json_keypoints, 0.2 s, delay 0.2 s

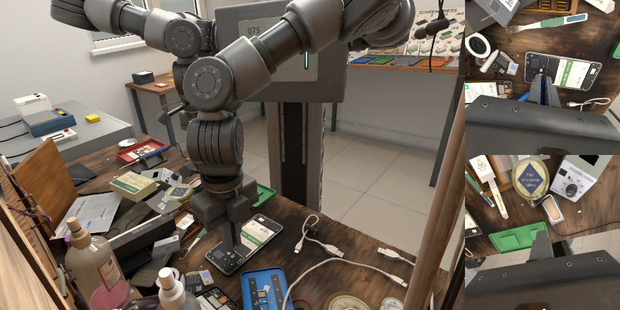R 367 -140 92, 0 0 -100, -42 -91 0, 0. L 578 14 43, 0 0 -100, -88 48 0, 8. Base. Camera 915 199 425, -80 -38 -47, -37 92 -11
{"right": {"points": [366.8, -139.7, 212.0, 371.1, -130.8, 92.0, 362.7, -148.9, 92.0]}, "left": {"points": [577.5, 14.0, 162.5, 565.5, 21.0, 42.5, 590.3, 7.3, 42.6]}, "base": [0.0, 0.0, 0.000]}

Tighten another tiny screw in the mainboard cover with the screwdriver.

{"right": {"points": [367.2, -139.6, 212.0, 371.5, -130.8, 91.9, 363.1, -148.9, 92.0]}, "left": {"points": [577.8, 14.1, 159.4, 569.8, 21.3, 39.4, 584.7, 7.7, 39.3]}}
